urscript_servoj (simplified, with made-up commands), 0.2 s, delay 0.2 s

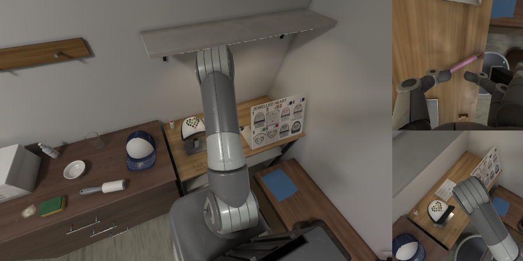R joints 11 48 -21 120 16 16 132, 416 -269 833, -8 -17 -98, -100 3 8, 26, tips 0 -25 158, 30 125 157, 0 23 160, -30 125 157. Torso joints 848. Camera 9 130 1709, 56 -23 -80, -38 -93 0
servoj([0.1933, 0.8424, -0.3733, 2.1008, 0.2864, 0.2833, 2.2962])
rq_move(212)
set_thumb([0.000, -0.025, 0.158])
set_index([0.030, 0.125, 0.157])
set_middle([0.000, 0.023, 0.160])
set_ring([-0.030, 0.125, 0.157])
set_torso([0.848])

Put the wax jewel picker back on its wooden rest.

servoj([0.3358, 0.8247, -0.3729, 2.0971, 0.5509, 0.4097, 2.5402])
set_index([0.030, 0.124, 0.157])
set_middle([0.000, 0.024, 0.160])
set_ring([-0.030, 0.125, 0.156])
